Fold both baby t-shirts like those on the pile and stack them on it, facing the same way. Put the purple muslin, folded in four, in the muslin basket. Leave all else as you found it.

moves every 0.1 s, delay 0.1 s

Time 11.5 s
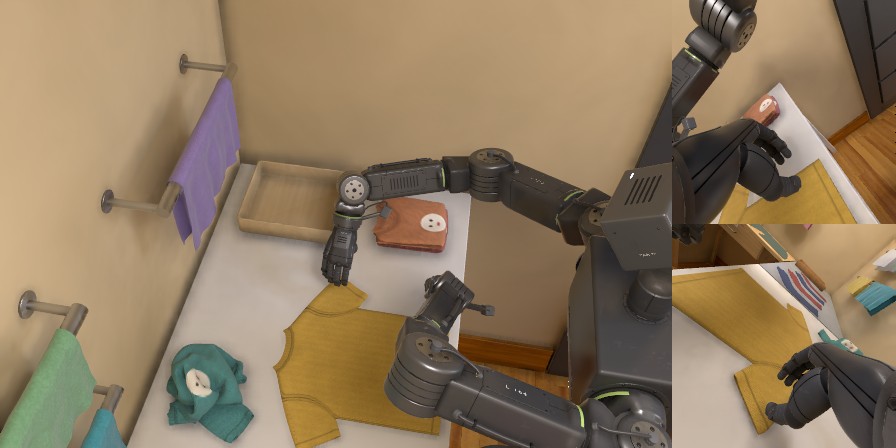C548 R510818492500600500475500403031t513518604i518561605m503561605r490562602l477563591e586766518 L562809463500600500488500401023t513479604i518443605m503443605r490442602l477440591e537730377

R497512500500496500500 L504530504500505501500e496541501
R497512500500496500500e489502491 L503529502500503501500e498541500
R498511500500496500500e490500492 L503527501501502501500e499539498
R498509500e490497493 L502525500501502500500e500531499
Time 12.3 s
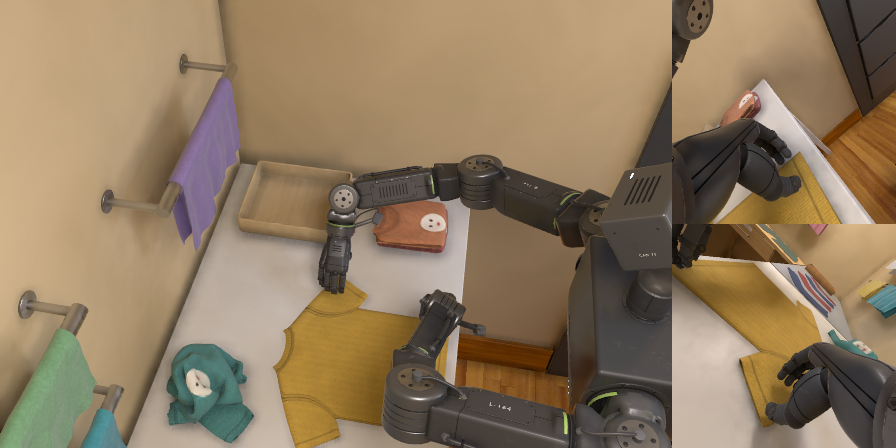C548 R508825492500600500482500402031t513518604i518561605m503561605r490562602l477563591e582767514 L563825465500600500481500402023t513479604i518443605m503443605r490442602l477440591e537749377

hold
hold
hold
L501499498
L502498498
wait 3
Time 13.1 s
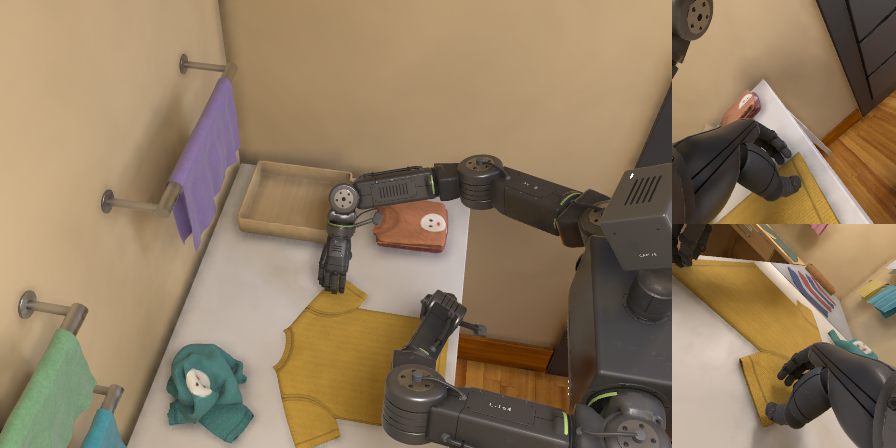C548 R508825492500600500482500402031t513518604i518561605m503561605r490562602l477563591e582767514 L564824464500600500481500402023t513479604i518443605m503443605r490442602l477440591e536749377

L501500499
R501502499 L501502499
R501505499 L501505499
R501507499 L501506499
R501507499
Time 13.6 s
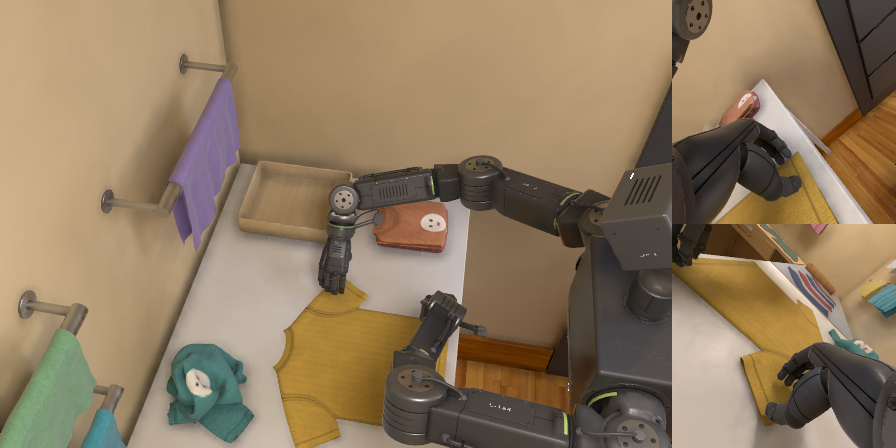C548 R508826493500600500481500402031t513518604i518561605m503561605r490562602l477563591e582767514 L564826464500600500481500402023t513479604i518443605m503443605r490442602l477440591e537750377

R501505499
R501504499
L501500498
R501502498
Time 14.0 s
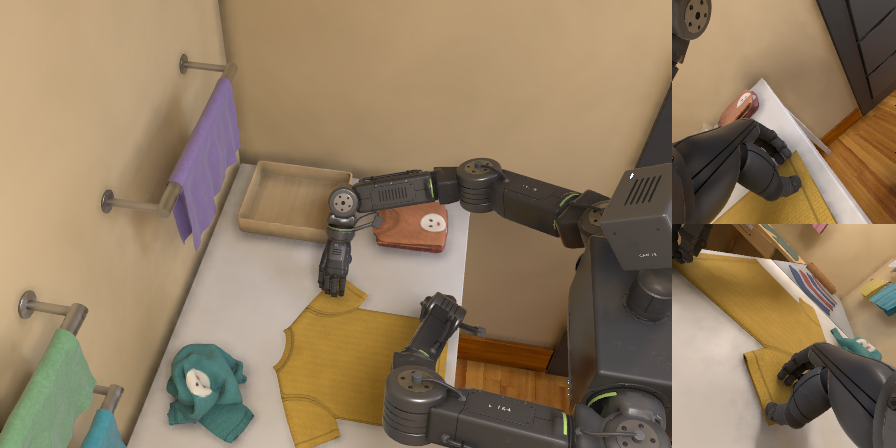C548 R508828493500600500482500402031t513518604i518561605m503561605r490562602l477563591e581768513 L564826464500600500481500402023t513479604i518443605m503443605r490442602l477440591e537751377

R501502498
Rt500500501 L501501499
R501501499
hold
L500500499
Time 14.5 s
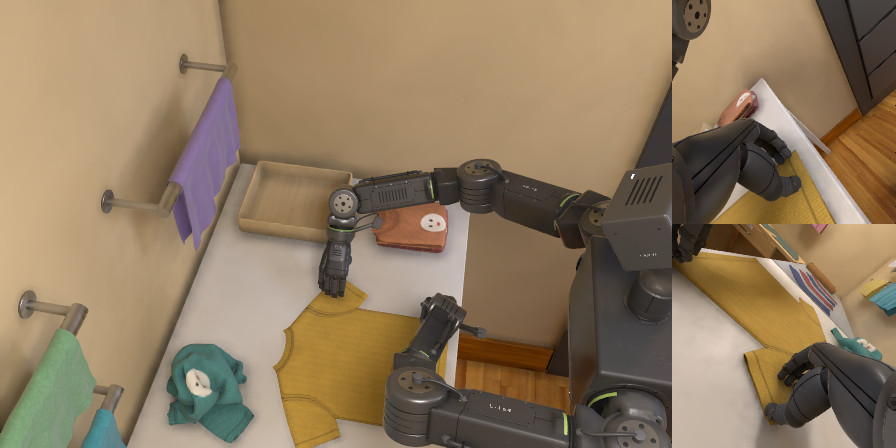C548 R508828492500600500481500402031t513518605i518561605m503561605r490562602l477563591e581768513 L564827464500600500481500402023t513479604i518443605m503443605r490442602l477440591e537751377

L500501499
hold
hold
Rt499500500
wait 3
Ri500501501
Rm500501501
hold
hold
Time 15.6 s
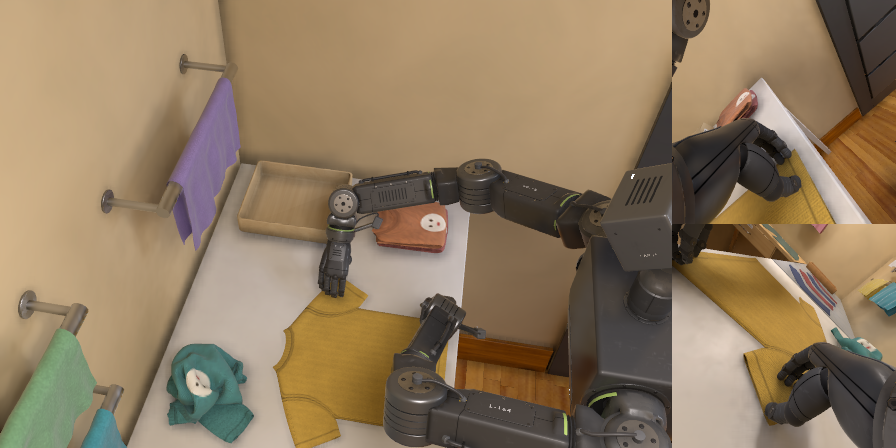C548 R508828492500600500481500402030t512518604i518561606m503561606r490562602l477563591e581768513 L564827464500600500481500402023t513479604i518443605m503443605r490442602l477440591e537751377

Rt499500499
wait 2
Ri500501500 L501501499
Rm500502500 L501503499
Rt500500501 L501504499
L501504499
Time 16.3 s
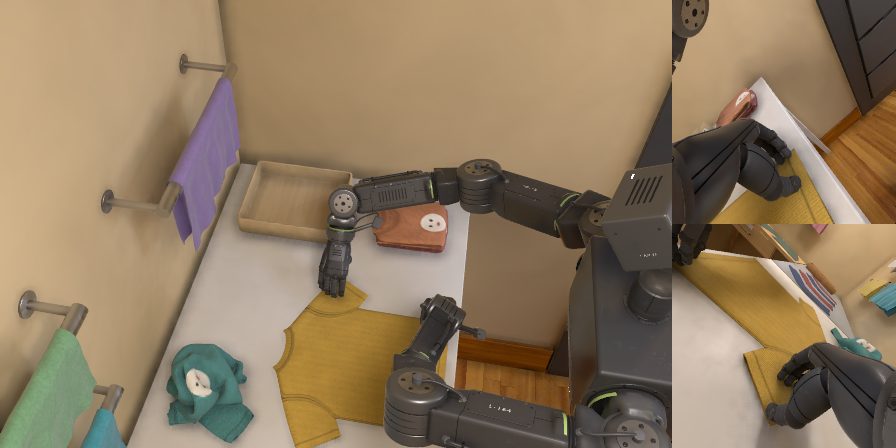C548 R508828492500600500482500402031t512518604i518561606m503561605r490562602l477563591e581768513 L564828464500600500481500402023t513479604i518443605m503443605r490442602l477440591e537752377

Ri501502499 L501504499
Rt501499500 Lm500499500
hold
Ri500501500 L500502499
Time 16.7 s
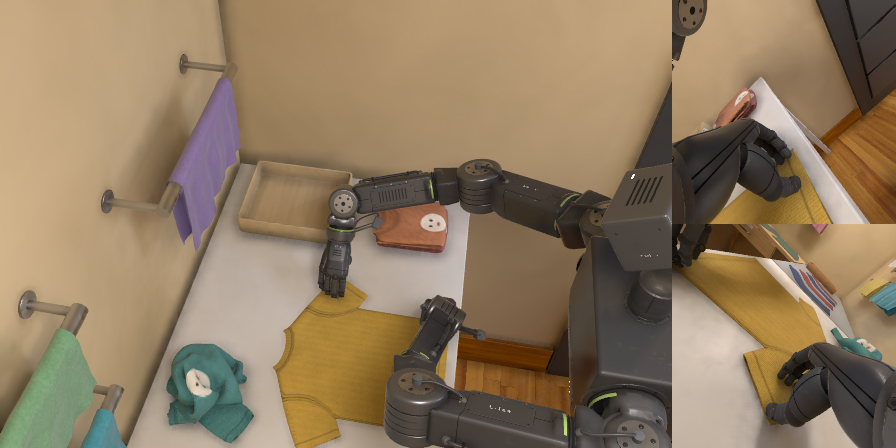C548 R508828492500600500482500402032t512517604i518562605m503561605r490562602l477563591e581768513 L564828464500600500482500402023t513479604i518443605m503443605r490442602l477440591e537752377

Li500499501
Ri499502500r500499500 L500501499t500500501
Rt501505499i499499500m500499500r500495500l500496500
Rt501509499i500496500m500498500
Rt501512498i500494500m500497500 L501502499
Rl500498500
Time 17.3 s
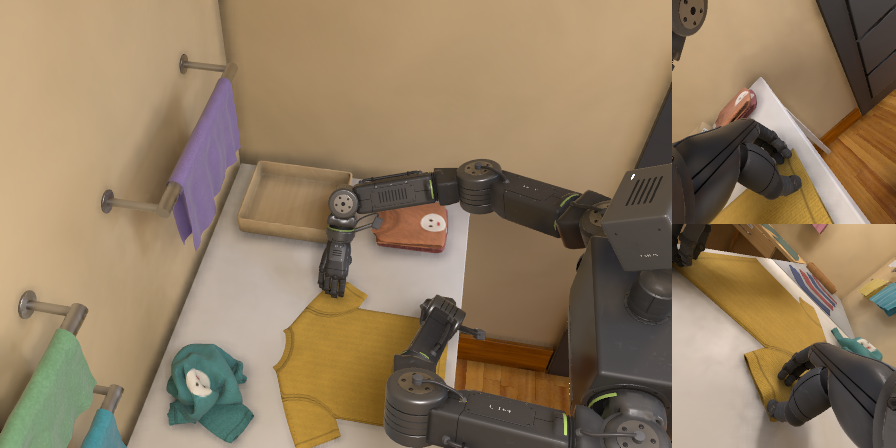C548 R508828492500600500482500402022t513525603i518559605m504560605r490557602l477559592e581768513 L564828464500600500482500402023t513479605i518443606m503442605r490442602l477440591e537752377

Rt500503500m500497500r500498500l500497500 Li500499500
Rt500499501r500497500l500496500 Lt500501500
Rt500497501r500497500
Rm500499500r500497500l500498500
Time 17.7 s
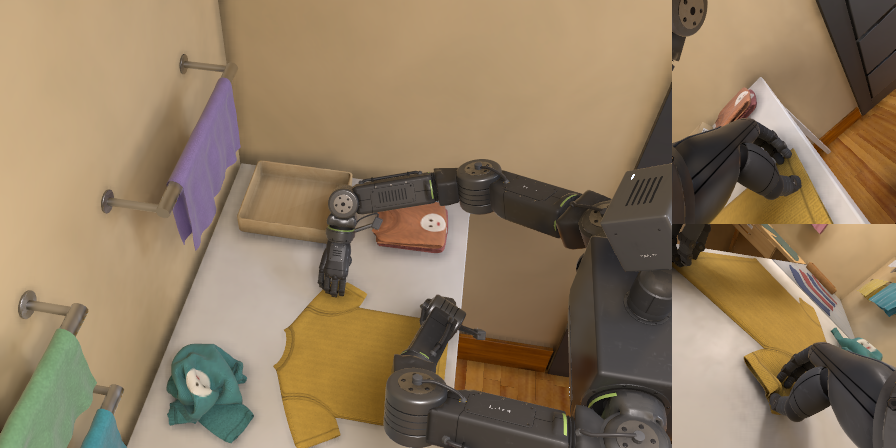C548 R508828492500600500482500402017t513528603i518557605m504557605r490554602l477556592e581768513 L564828464500600500481500402024t513479605i518443605m503442605r490442602l477440591e537752378

Rt500499500i500499500m500498500l500498500 Lt500497500i500502500m500502500r500502500l500502500
Rt501510497i500494499m500496499 Lt500494500i500505500m500505500r500505500l500505500
Rt502521492i500488497m500493498 Li500506500r500505500
Rt503526487i499485495m500492497r500499500 Lt500494500i500506500m500505500r500505500l500505500
Rt502519490i499487496m500493498r500498500l500498500 Lt500494500i500506500m500505500r500505500l500505500
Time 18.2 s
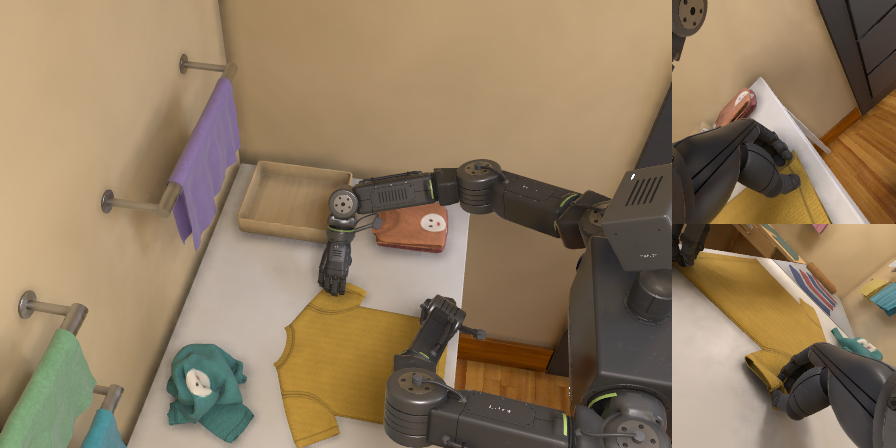C548 R508829492500600500482500402000t514539600i518551604m504552603r490552602l477554592e581769513 L564828464500600500481500402016t512475605i518448606m503447605r490447602l477445591e537752378

Rm500494498r500497500 L500502499500500500500t500493500i500506500m500505500r500505500l500505500
Rt503517491i500486496m500494499l500497500 Lt501492499i500506499m500505500r500505500l500505500
Rt503518490i500486494m500493498r500497500l500497500 Lt501492499i500507499m500505500r500506500l500505500
Rt503519489i500485494r500497500l500497500 Lt501492499i500506499m500505500r500506500l500505500
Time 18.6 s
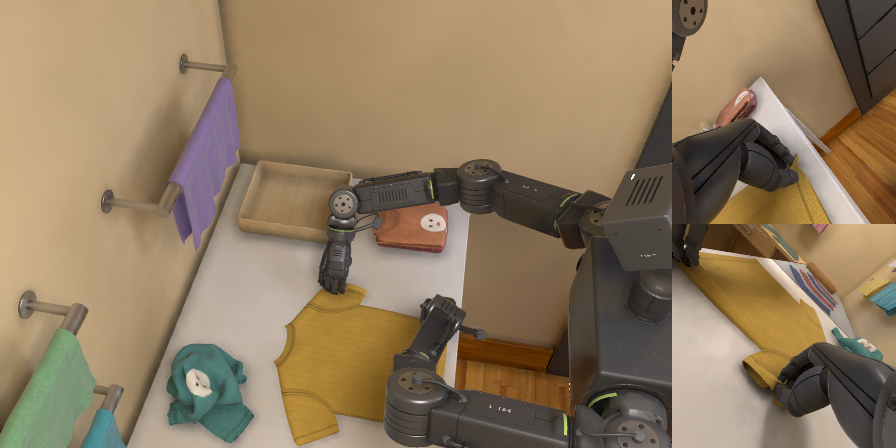C548 R508828492500600500482500402000t514539600i517551604m503549603r490549602l476551592e581768513 L564828464500600500482500402004t512470605i518454605m503452606r490453602l477451592e537752378

Rt502519489i499484494m501493498r500497500 Lt501498499i500505499m500506499r500506500l500505500
Li500506499m500506500r500506500l500505500
Rt502520489l501499500 Lm500506500l501505500
Ri500483494r500499500l500498500 Lt501492498i499503499m500501499
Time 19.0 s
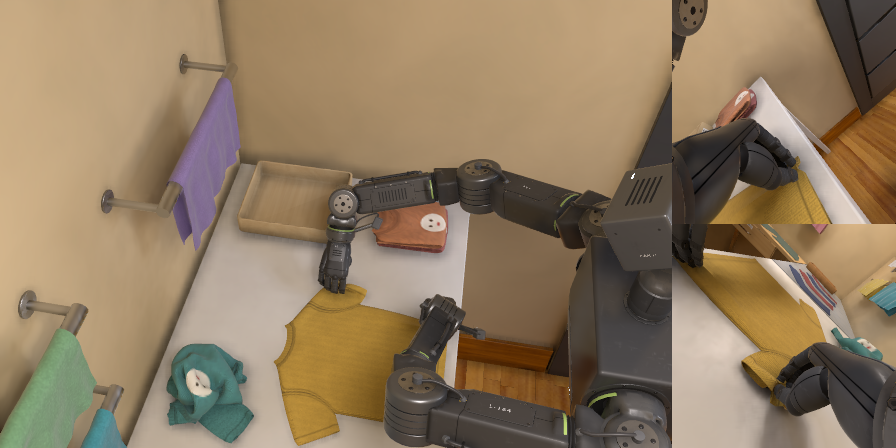C548 R508828492500600500482500402000t514539600i517551605m504546603r490546602l476549592e581768513 L564828464500600500481500402001t512471605i518457606m503458606r489460603l476457592e537752378

Rt503521488i500483493m500494497r500499500 Lt502477492i499509496m501504496
Ri499482493r500498500l500498500 Lt504466484i498515493m501507495l500501500
Rt502521488 Lt505462480i498518491m501509495
Rm501494498 Li497518491m500510495
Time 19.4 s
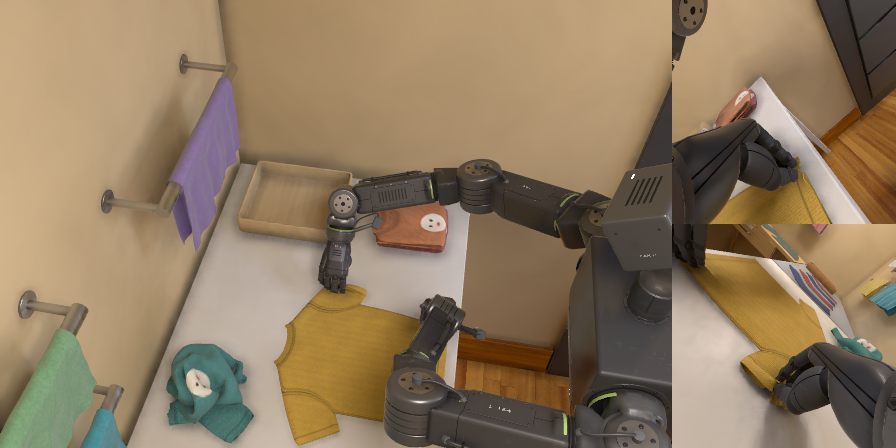C548 R508828492500600500482500402000t514540601i517551605m503546603r490545602l477546592e581768513 L564828464500600500481500402000t512470605i518459605m504458605r489461603l477460592e537752378

L501502499
Rt503522487
Ri500481492m500493497r500499500l500499500 Lm497509495
hold
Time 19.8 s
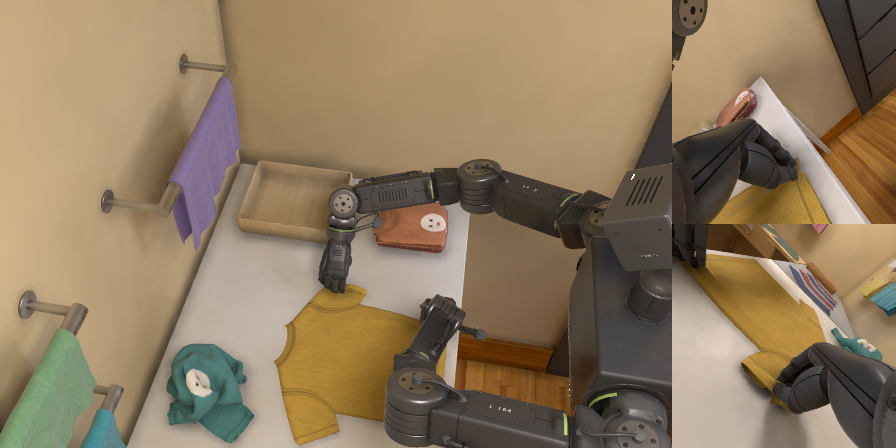C548 R508828492500600500482500402000t514540601i517551605m504546604r490544602l477546592e581768513 L564828464500600500481500402000t512469605i518458606m507458605r489461603l477460592e537752378

Lm498510495
hold
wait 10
R501496498 L501500498
R501491496501499501500 L500498498501500500500
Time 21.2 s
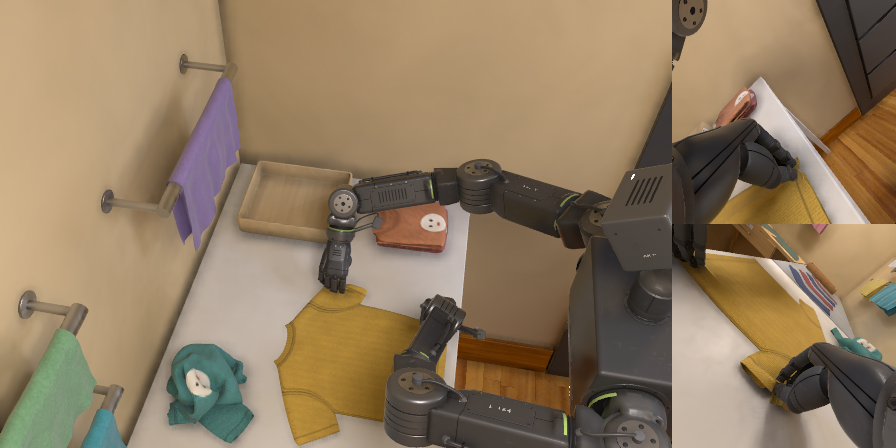C548 R508828492500600500482500402000t514540601i517551605m503545604r490543602l477545592e581768513 L564828464500600500481500402000t512469605i518458606m504458605r489461603l477460592e537752378

R500485493502499501500 L500496497
R499482491503500501500 L500494496502500500500
R499481488503500500500t503522487 L501492495502500500500
R499481487503500500500 L500492494503500499500m500510494
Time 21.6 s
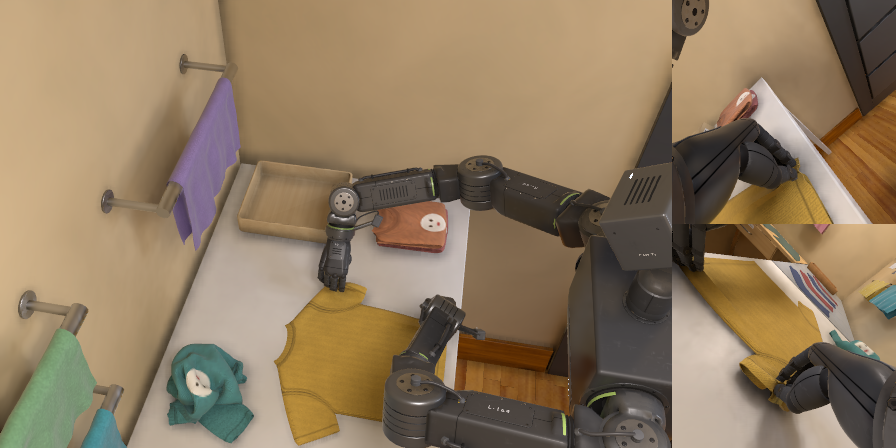C548 R507824491499600503482503402000t514540601i518551605m503545604r490543602l477545592e582766515 L563827464500600501482501402000t512469605i518458606m504458606r489462603l477460592e536752376

R499480484504499501500m501493497 L500492493503500499500i498520490
R498480481505499501500l500499500 L500492492504500499500
R497480477506499501500i499480492 L500491491504500499500t505463480
R496482473507500501500r500499500 L500491490505500499500
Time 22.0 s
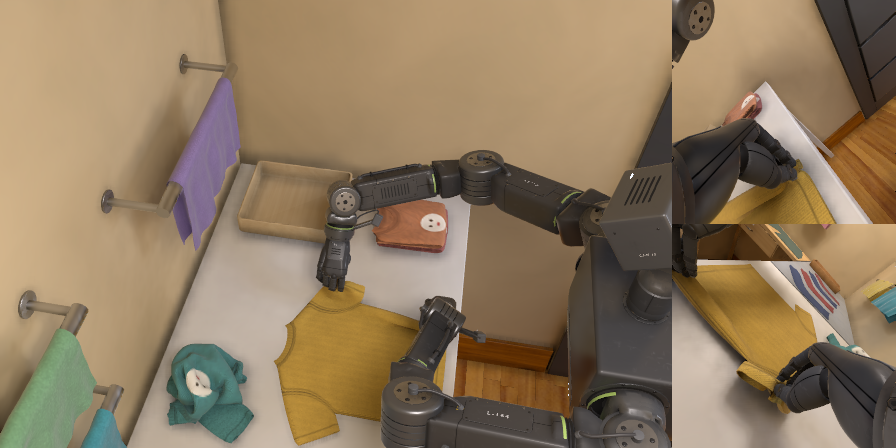C548 R507817485498600508483508402000t514540601i518551605m503545604r490543602l477544592e581763515 L563824462501600505482506402000t512468605i518457606m502459605r489462603l477460592e535752371

R496484471508500501500t503523487 L499492489505500499500
R496486469509499501500t503523486e486488491 L499493488506500499500
R495488467509499502500t503524486i499480491m501493496 L499495488506500499500
R495491465510499502500i499479491m501492496l500499500 L499496487507500499500
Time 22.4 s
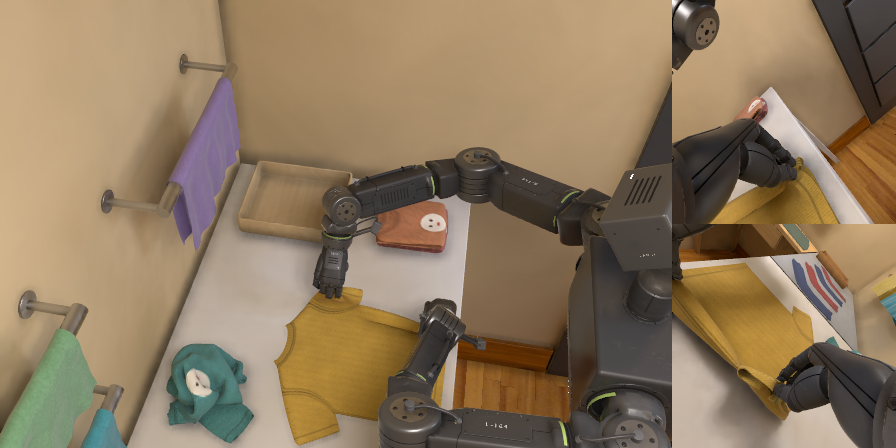C548 R505812476497598518483517403000t514540602i518551606m503545604r490542602l477544592e577759513 L563821458502599512482512402000t512468605i518457606m502459605r489462603l477460592e534753364

R495495464510499502500r500499500 L498498487507500498500
R495499465510499502500i493483493 L498499486507500498500
R495502465510499501500i493482492 L499500487507500499500
R495504467509499501500r500499500l500499500e480491478 L499501488506500499500
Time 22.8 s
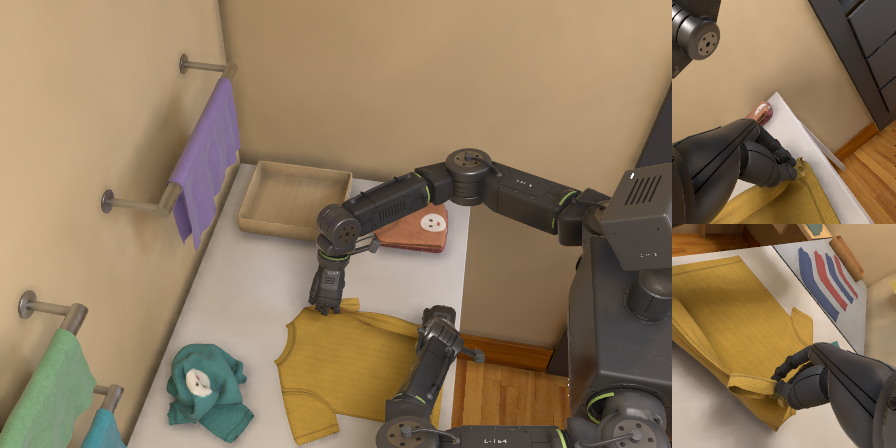C548 R503810464495595530484529406000t515546600i525547605m503543603r490541602l476543592e571758506 L562820454504598520482521404000t512468605i518457606m502459605r489462603l477460592e534757355

R496507468509499501500e480489477 L499502488506500499500
R496510471508499502500i496481492e483493478 L499503489505500499500
R496512474507500502500t504517489e484499477 L499504490505500499500
R497514478506500501500i497481491 L500505492504500499500
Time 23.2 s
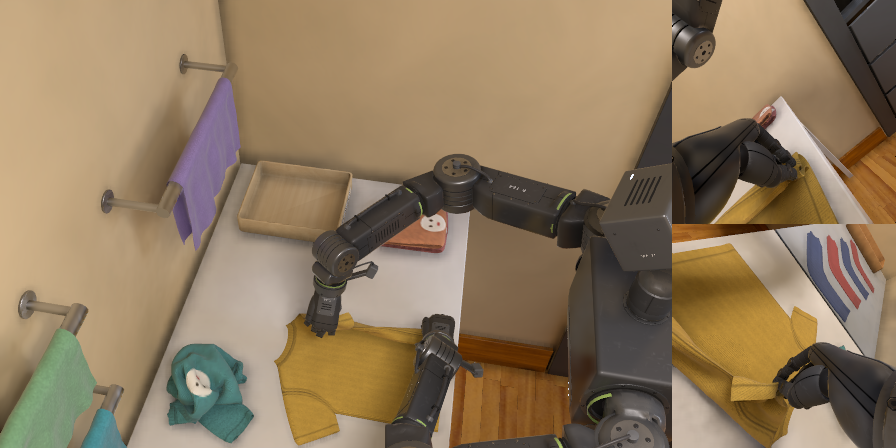C548 R501813453493591540484538409000t513547599i520549606m502543603r490541602l476542592e565755499 L561821451505596527482527405000t512468605i518457606m502459605r489462603l477460592e535761349

R498515481505500501500m502493498 L500505493504500499500
R498515485504499501500i497480491 L500506494503500499500
R499515488503499501500 L500505495
R500515490503499501500r500499500 L501506496502500500500
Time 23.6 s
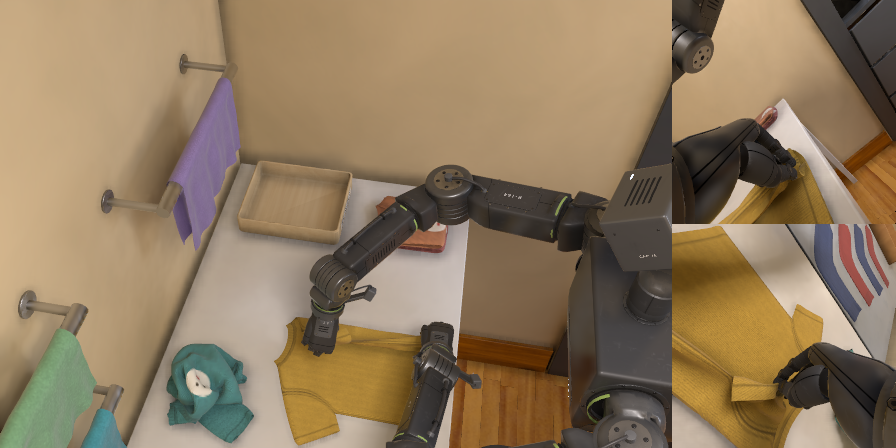C548 R500818447492589545484544411000t512547599i519549606m502543604r490541602l476542592e562757493 L561823448506595531483532407000t512468605i518457606m502459605r489462603l477460592e536764345

R500515492503500501500m502492497 L501505497502500500500
R500513494t504518488l501499500 L501505498
R500508496 L501503499501500500500
R501504498
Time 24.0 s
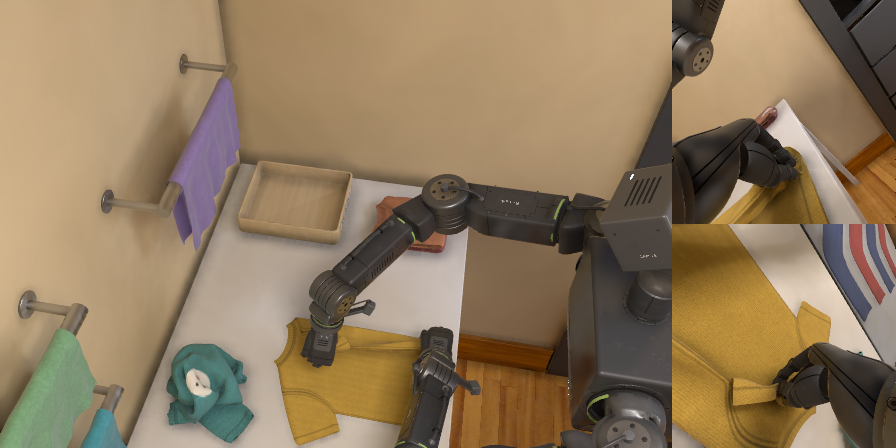C548 R499824445491587548484546413000t513547599i519549606m502543604r490540602l477542592e561759490 L561825448506594533483534407000t512468605i518457606m502459605r489462603l477460592e537766344

hold
hold
R501499500501500500500
hold
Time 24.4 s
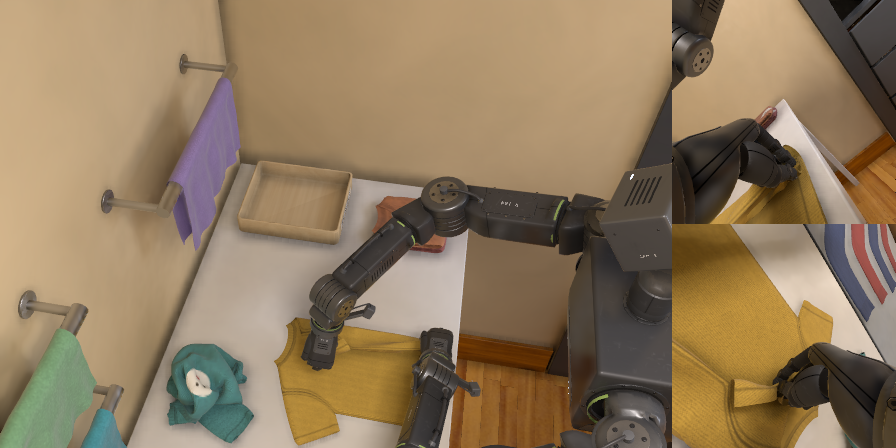C548 R499824445491587548484546413000t513547600i519549606m502543604r490540602l477541592e561759490 L561825448506594533483534408000t512468605i518457606m502459605r489462603l477460592e537766344

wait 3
L501500500
L501500501
hold
hold
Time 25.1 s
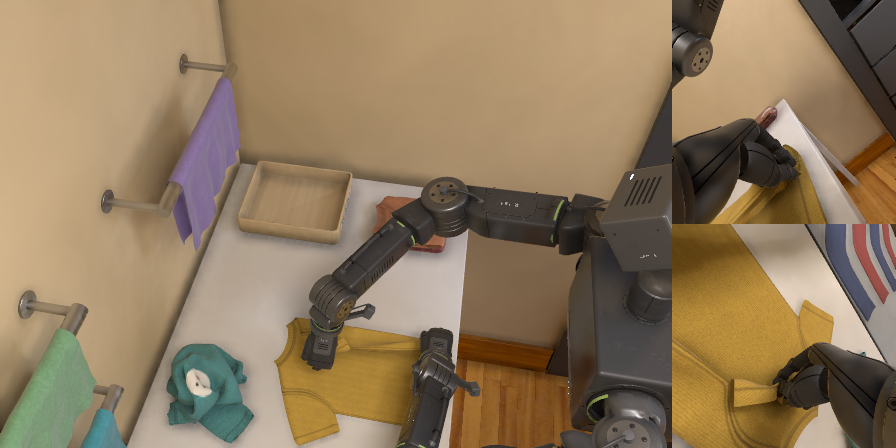C548 R499824445491587549484547413000t513547600i519549606m502543604r490540602l477541592e560759489 L561825448506594533483534408000t512468605i518456606m502459605r489462603l477460592e537766344

hold
R501499500497500500500 L501499499498500500500t505464480m503509496
R501498500495500500500t503508495i498487494m502497498r499505500l498505501 L501498499496500501500t503474487i499512494m502503497r499494500l498495501
R500498500493501500500t501488503i498500498m501506500r499514502l498512501 L501498499495500501500t501496497i500495500m501490500r499485501l498484502
